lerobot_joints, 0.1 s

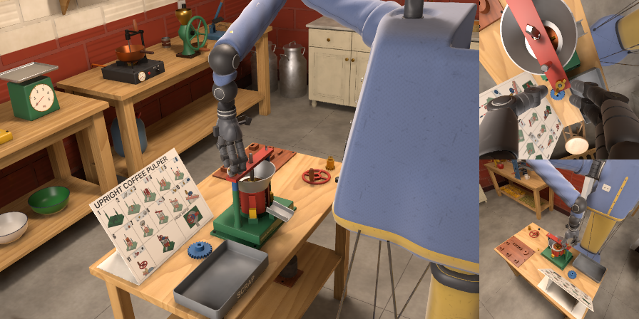R joints 109 28 -118 124 -65 3 34, 602 -87 281, 0 0 -100, -85 53 0, 40, tips 0 -32 177, 15 31 178, -15 30 178. Torso joints 807. Base. Camera -177 1094 1057, 47 -75 -47, -86 -50 -6
{"j1.pos": 108.7, "j2.pos": 28.1, "j3.pos": -118.3, "j4.pos": 124.0, "j5.pos": -65.4, "j6.pos": 2.9, "j7.pos": 34.3, "grip.pos": 26, "thumb_x.pos": 0.0, "thumb_y.pos": -32.1, "thumb_z.pos": 176.6, "index_x.pos": 15.2, "index_y.pos": 30.6, "index_z.pos": 178.1, "middle_x.pos": -15.2, "middle_y.pos": 30.5, "middle_z.pos": 178.2, "t1.pos": 806.6, "forward.pos": 0.0, "left.pos": 0.0, "turn_left.pos": 0.0}

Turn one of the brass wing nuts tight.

{"j1.pos": 109.4, "j2.pos": 26.8, "j3.pos": -118.8, "j4.pos": 124.2, "j5.pos": -64.4, "j6.pos": 3.3, "j7.pos": 16.1, "grip.pos": 26, "thumb_x.pos": 0.0, "thumb_y.pos": -32.2, "thumb_z.pos": 176.6, "index_x.pos": 15.2, "index_y.pos": 30.8, "index_z.pos": 178.0, "middle_x.pos": -15.2, "middle_y.pos": 30.7, "middle_z.pos": 178.1, "t1.pos": 806.7, "forward.pos": 0.0, "left.pos": 0.0, "turn_left.pos": 0.0}
